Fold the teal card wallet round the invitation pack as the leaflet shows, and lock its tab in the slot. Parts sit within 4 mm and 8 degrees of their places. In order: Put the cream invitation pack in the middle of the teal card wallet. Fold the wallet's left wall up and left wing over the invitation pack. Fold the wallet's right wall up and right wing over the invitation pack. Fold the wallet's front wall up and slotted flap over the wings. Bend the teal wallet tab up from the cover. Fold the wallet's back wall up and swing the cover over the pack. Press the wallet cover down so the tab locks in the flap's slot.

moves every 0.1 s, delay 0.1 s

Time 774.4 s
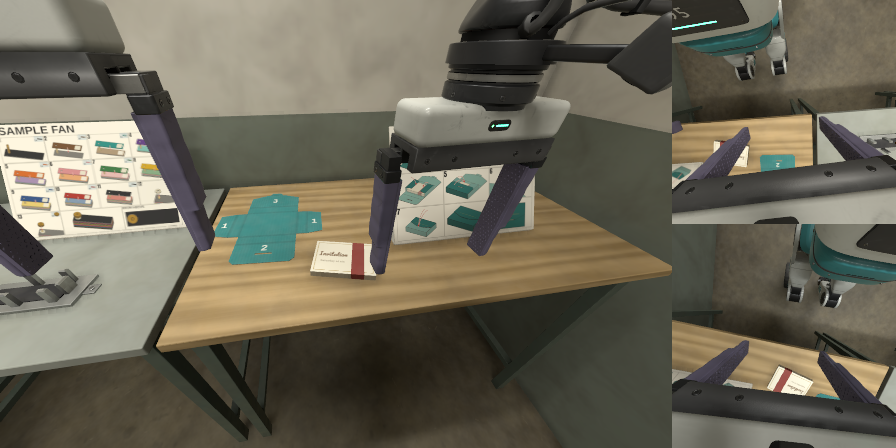C537 R529552299500600500402500478128e602498284 L451538287500600500402500478128e397485237

hold
R500498500 L500498500
R500492500e500492500 L500492500e500492500
R500483500e500483500 L500484500e500483500
R500477500e500478500 L500477500e500478500
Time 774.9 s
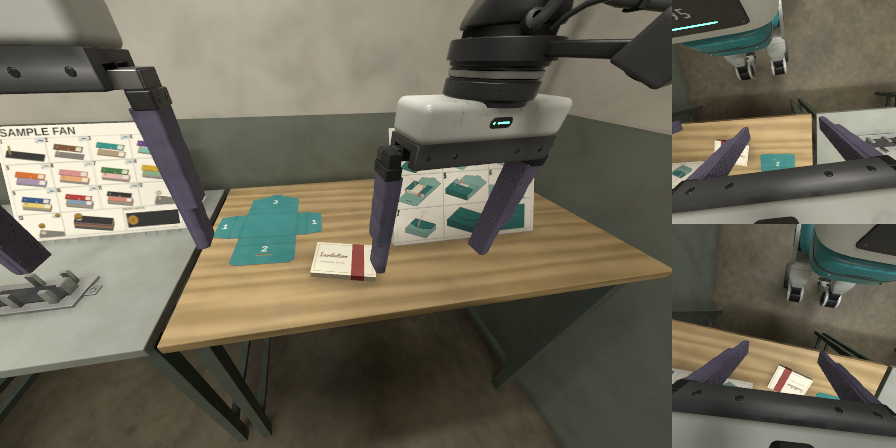C537 R529552299500600500402500478128e602500284 L451538287500600500402500478128e397486237

R500473500e499477500 L500473500e501478500
R500476500e499478500 L500476500e501478500
R500479500e500479500 L500479500e500479500
R500480500e500479500 L500480500e500479500
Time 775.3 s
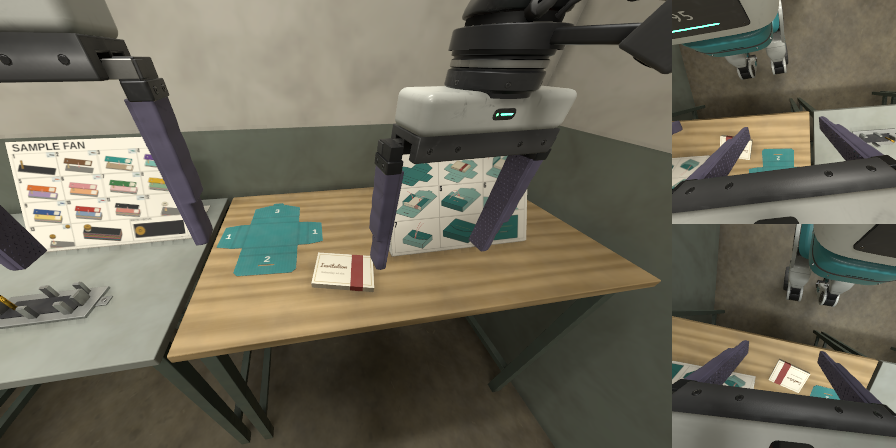C537 R529551299500600500402500478128e602498284 L451536287500600500402500478128e397485237

R500479500e500479500 L500479500e500479500
R500480500e500479500 L500480500e500479500
R500482500e500480500 L500482500e499480500
R500487500e501482501 L500487500e498481500
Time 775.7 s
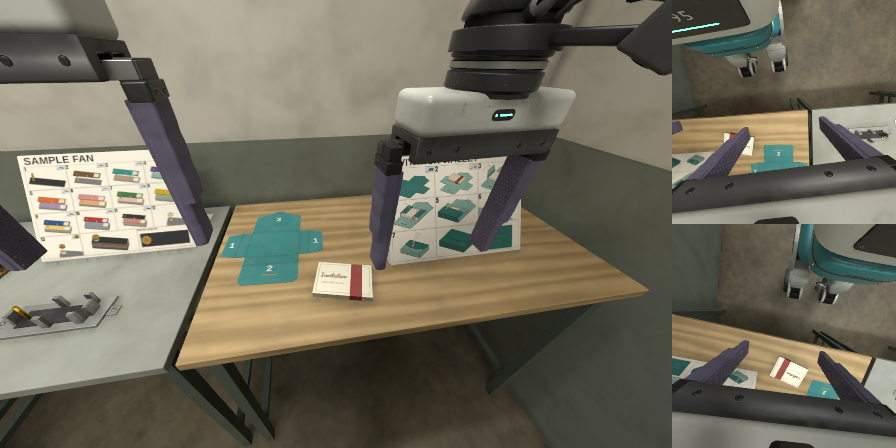C537 R529551299500600500402500478128e602498284 L451537287500600500402500478128e397485237

R500494500e501490501 L500494500
hold
hold
hold
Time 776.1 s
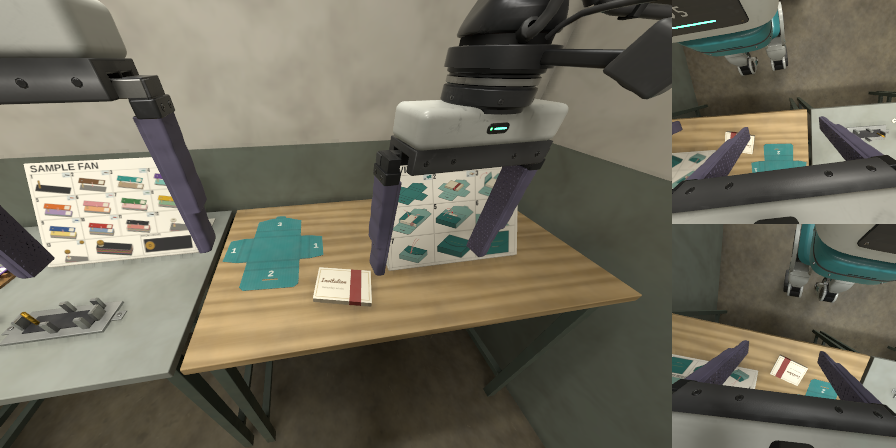C537 R529553299500600500402500478128e602499284 L451539287500600500402500478128e397485237

hold
L500499500
L500500501
L501502505501499499500
L502505510502499498500
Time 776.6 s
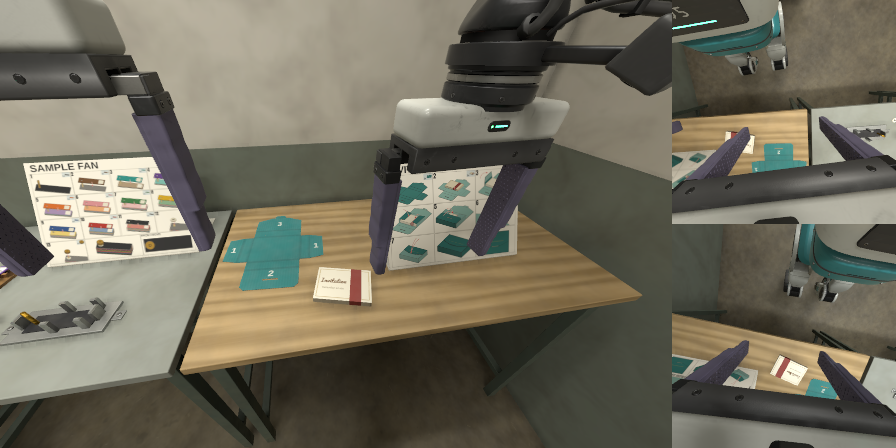C537 R529553299500600500402500478128e602499284 L451539288501600501403501477128e397485237

L504507516504498498500
L505509521505497497500
L506512526506497496500e497509511
L507514532508497495500e495512513
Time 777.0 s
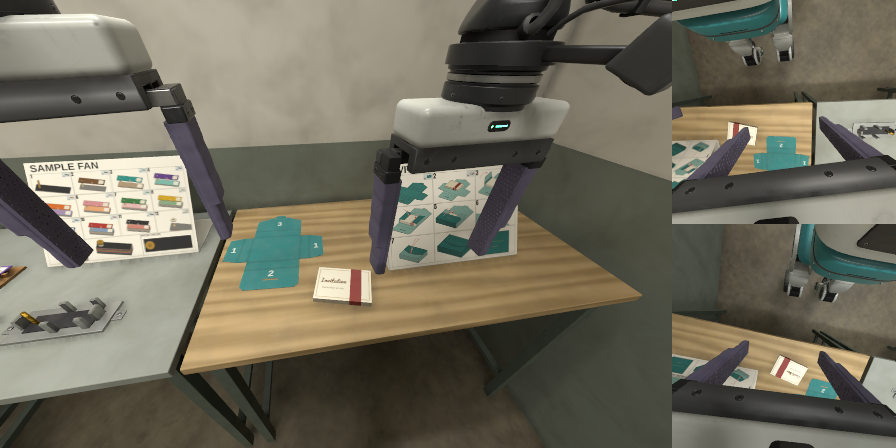C537 R529553299500600500402500478128e602498284 L454543298506599509404508474128e396488241

L508516537509496494500e495513513
L509518541510496493500e496514514
L511519544511495492500e495516515
L512520547513495491500e494518516
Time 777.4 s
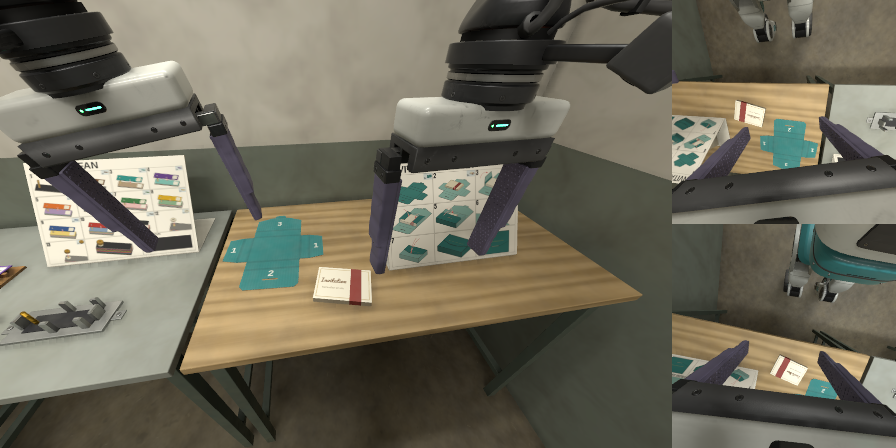C537 R529552299500600500402500478128e602499284 L458552317515596524408523469128e394494247

L513520550514496491500e494521517
L515521551514497490500e494524517
L517521551515497488500e494526517
L518520550516498487500e493528515
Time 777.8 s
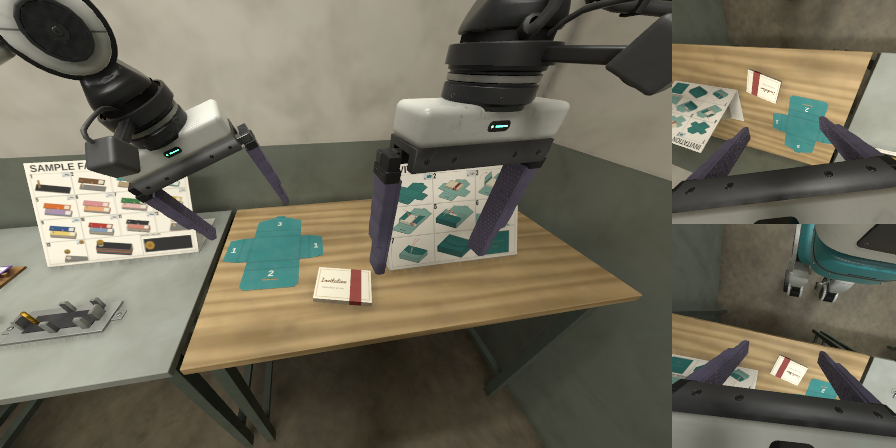C537 R529553299500600500402500478128e602498284 L464560336526587541413540471128e392504255

L519519547516499486500e494531515
L522519543516500485500e494534514
L525518537516501483500e494536513
L527517530516503482500e494538511
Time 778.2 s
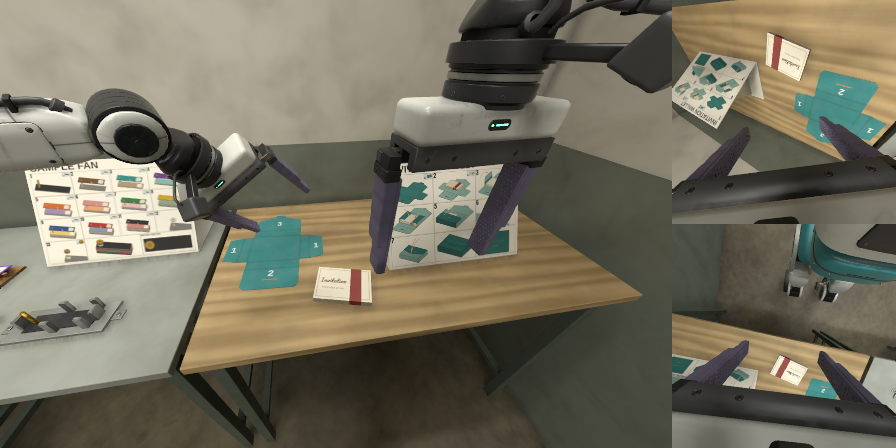C537 R529552299500600500402500478128e602498284 L473568354544568559425564482128e391518262

L529516521515505482500e495540509
L531516512515507481500
L532514501514509480500
L533512489513511480500e497543502
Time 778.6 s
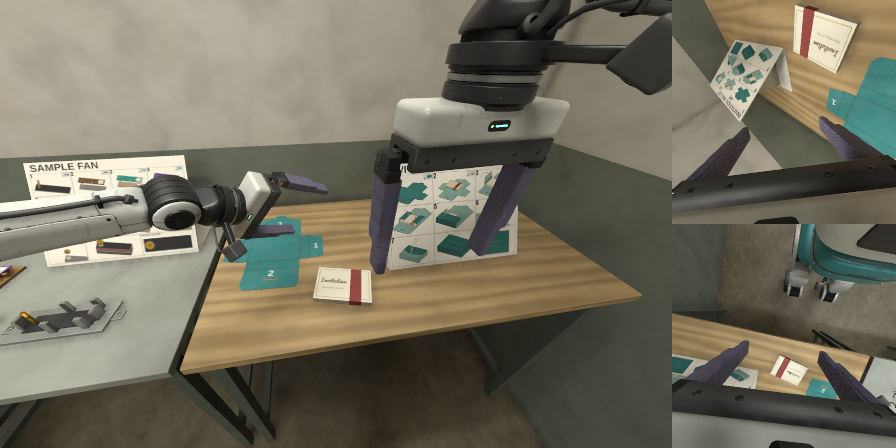C537 R529553299500600500402500478128e602498284 L487575360565539565445584505128e389536265

L533506480515514482500e500540500
L535495473519518486500e502532500
L532479472526520493500e505517503
L530470471531522501500e508503507
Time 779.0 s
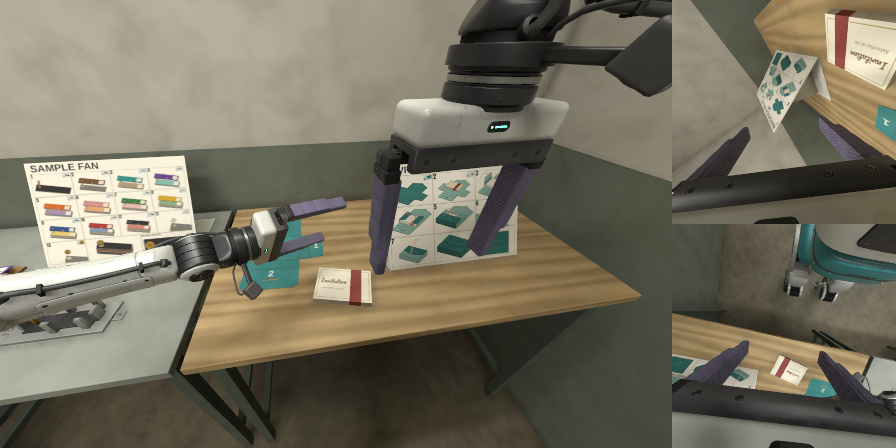C537 R529553299500600500402500478128e602499284 L501573350585507552468586541128e390550266

L528468470534522507500e509491509
L526474468535523511500e511484511
Re499503500 L522485466534523514500e512483511
L516497465532524516500e511482510
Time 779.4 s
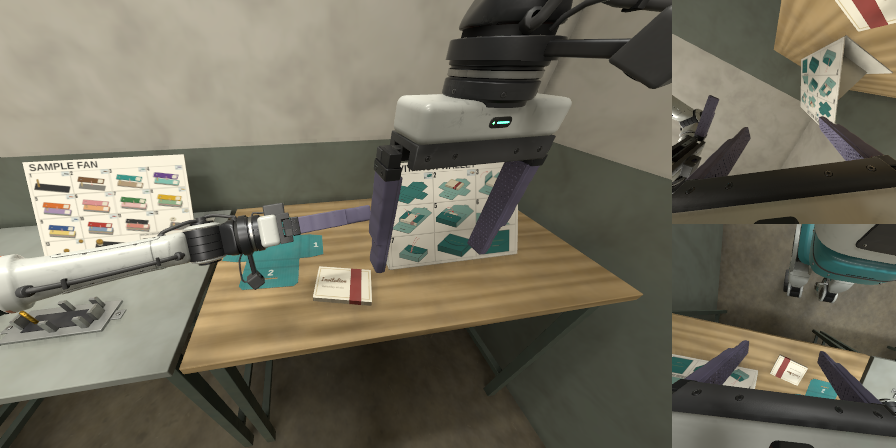C537 R529551299500600500402500478128e602498284 L512561336598502521481548586128e394543270

L510508466530524518500e512482509
L503519469527523520500e512482508
L495526474524522522500e511484507
L487530481522521523500e512484507
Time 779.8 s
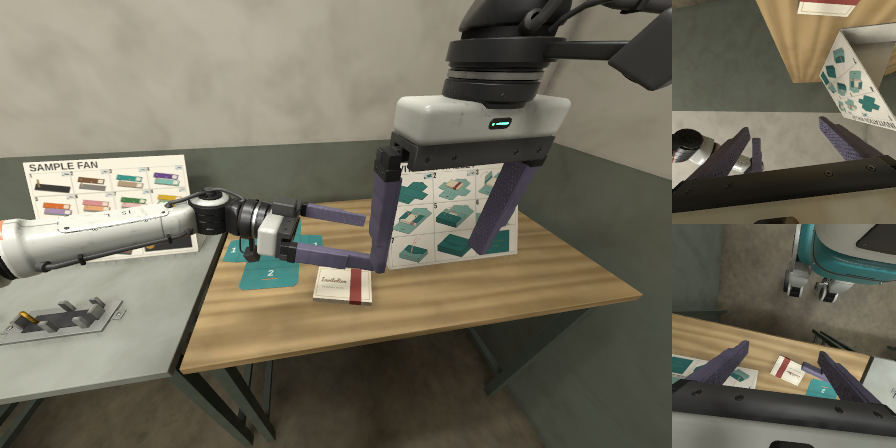C537 R529552299500600500402500478128e602498284 L514569323596528492506506600128e399537273

L479532488521520524500e512482506
L473534495518518525500e512483505
L467530502516516526500e512483504
L463527506515514526500e512484504
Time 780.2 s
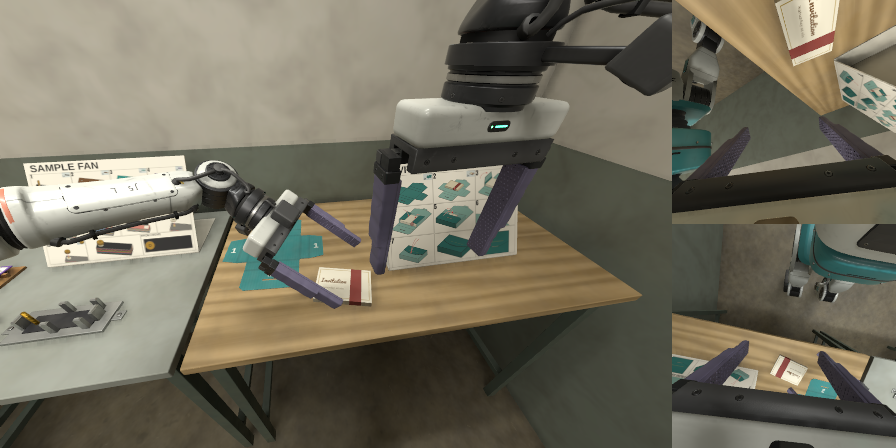C537 R529553299500600500402500478128e602499284 L500584320571568481539486591128e404530276

L459522511513511525500e509486502
L458517514511509524500e510485502
L458511516510508523500e510486502
L459506516509507522500e510488502
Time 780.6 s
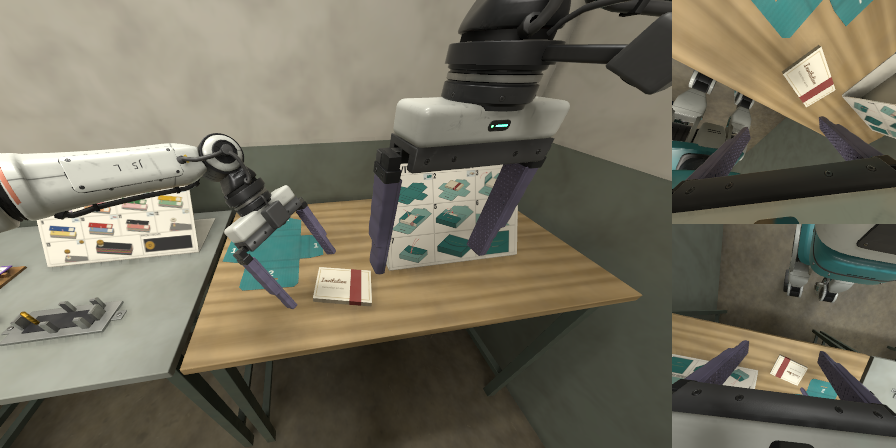C537 R529553299500600500402500478128e602499284 L482591326540590486555488582128e408524277

L461502517508505521500e509490501
L464499516507503519500e507491500
L468496515507502516500e506490500
L472495513506502514500e505492500
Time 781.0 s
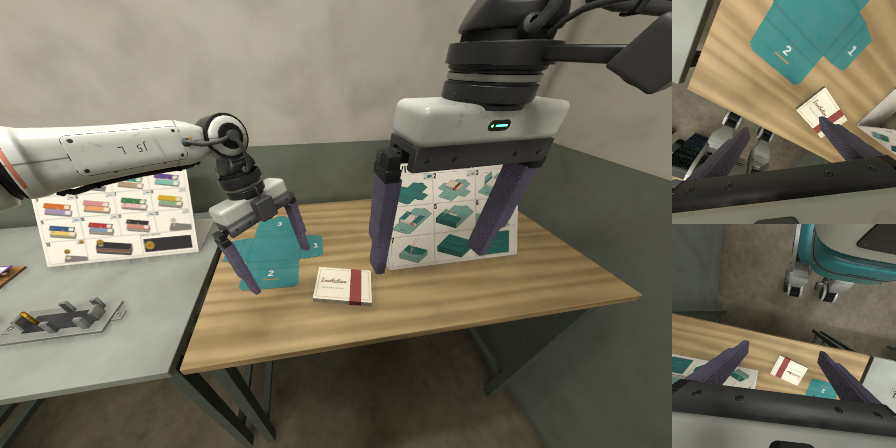C537 R529552299500600500402500478128e602499284 L467590333515599495562495579128e411520277

L476494511504501512500e505494500
L481494508503500510500e504495500
L486496506502500507500
L491497504502501505500
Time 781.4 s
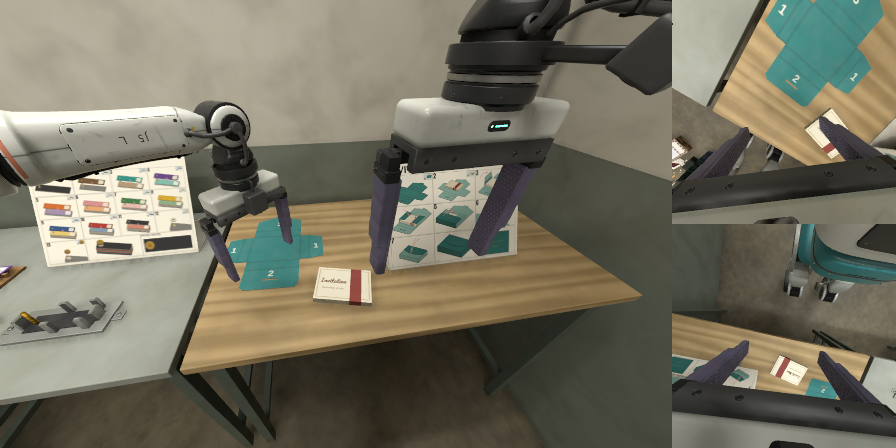C537 R529553299500600500402500478128e602499284 L460588336502600499562499578128e413518277

L495498502
hold
hold
R496508507500508500500 L497501501500499500500
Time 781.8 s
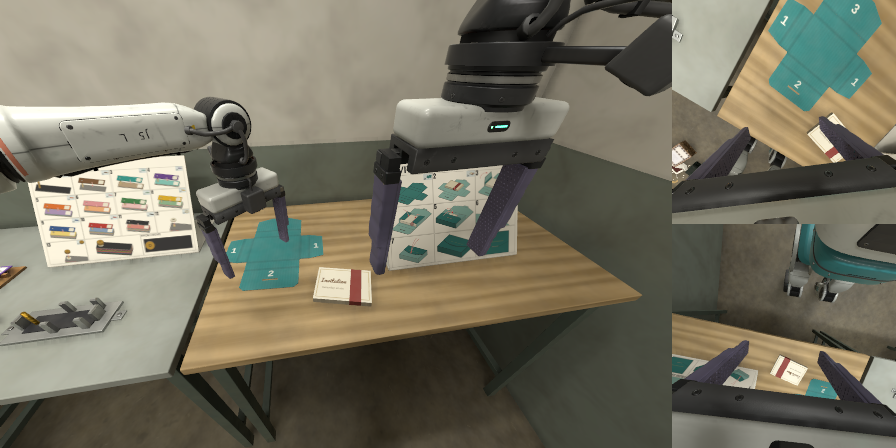C537 R529553299500600500402500478128e602499284 L459588337500600500563500578128e413517277

R492517516500518500500 L493501502500498500500
R488528526500529500500e487500510 L489502503500497500500
R484535533500536500500e482500513 L486503503500496500500
R483538536500539500500e479502516 L485503504500495500500
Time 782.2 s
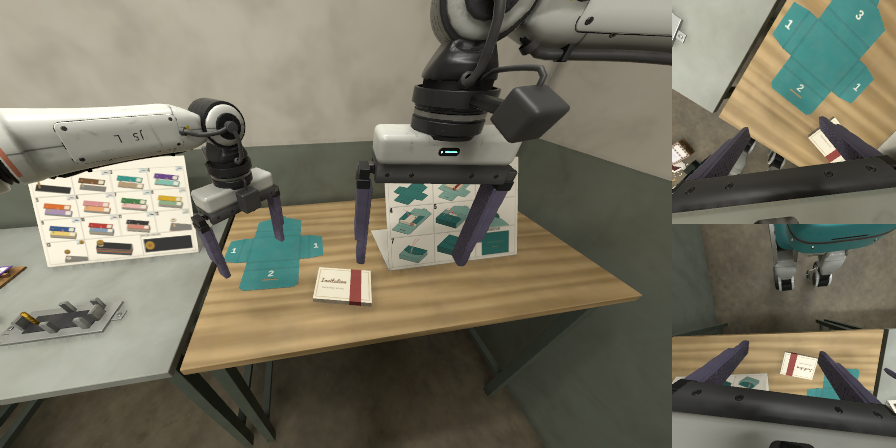C537 R523566312500600499403500525128e596499289 L454588338500600500559500581128e411518276

R483539536501540500500e477504517 L485504505499495501500
R483539536501541500500e475505517 L487506505499494501500
R482539536501540501500e473507517 L491507505500492501500
R482538537501540501500e471509517 L496508505500490501500
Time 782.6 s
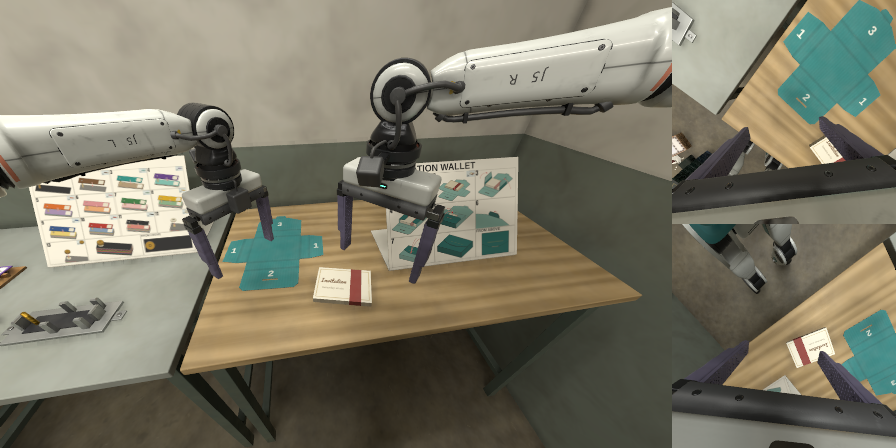C537 R517581325500600499429501571128e585501297 L449591340499600499551501586128e411519276

R483538537501540500500 L502510504500489501500
R483539536501540500500 L505510502500489501500
R483538535501539501500 L504509499500489501500
R485531530501533501500 L501507497500491500500
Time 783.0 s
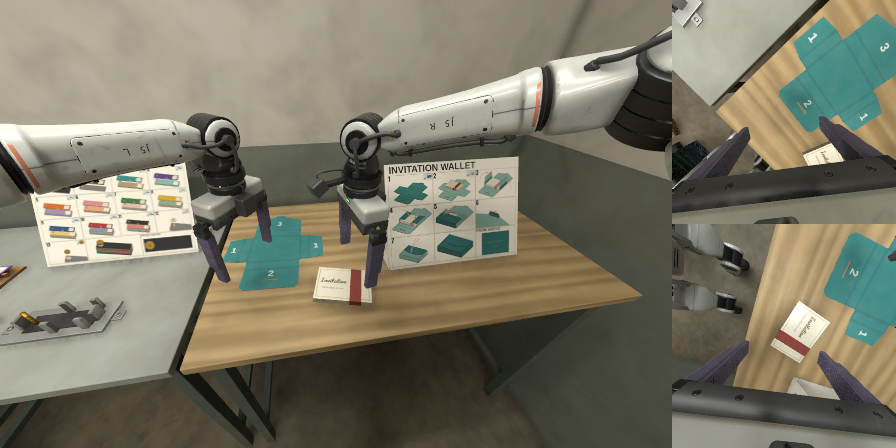C537 R509599343500600499487501599128e571508304 L450595341498600499535502594128e413521278

R488523522501525500500e482520511 L498505496499494500500
R492515514501516500500 L496503496499496500500
R496509509501509501500 L497502498500497500500
R498503505501505501500
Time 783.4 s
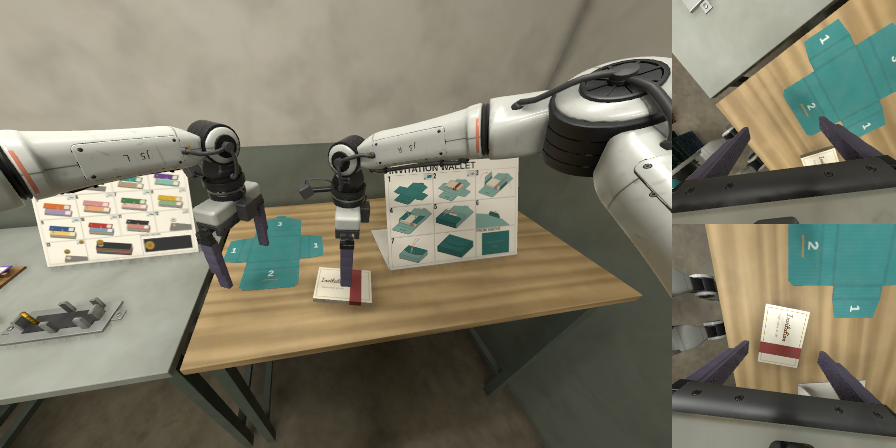C537 R506605348500600500510500600128e565515308 L449596340498600498529502596128e411521277

R499501501
hold
R500500500
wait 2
R499510499 L500500499500500500460
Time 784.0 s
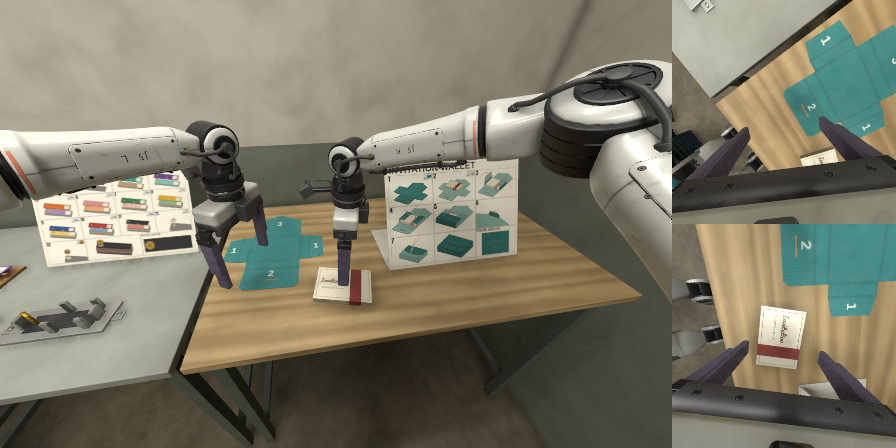C537 R506605348500600500510500599128e565515308 L449596340498600498529502596128e411521277

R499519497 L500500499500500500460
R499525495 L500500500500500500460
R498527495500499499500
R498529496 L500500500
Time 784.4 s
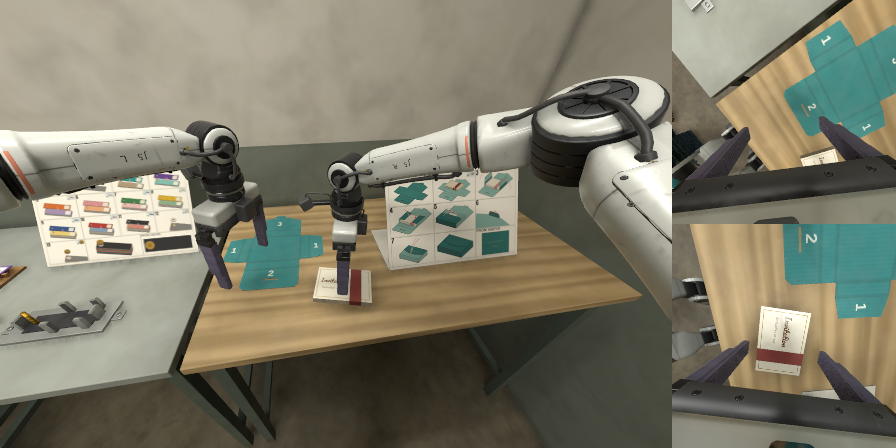C537 R505615347500600500510500600128e564519310 L449596339498600498529502596109e411521277

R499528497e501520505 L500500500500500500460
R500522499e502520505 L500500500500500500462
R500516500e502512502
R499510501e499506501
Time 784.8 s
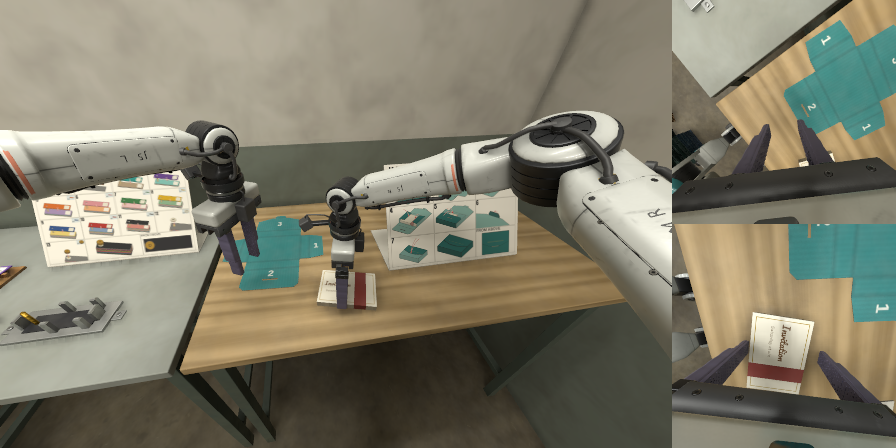C537 R505625346501600499509501600128e564526311 L449596339498600498529502596050e411521277

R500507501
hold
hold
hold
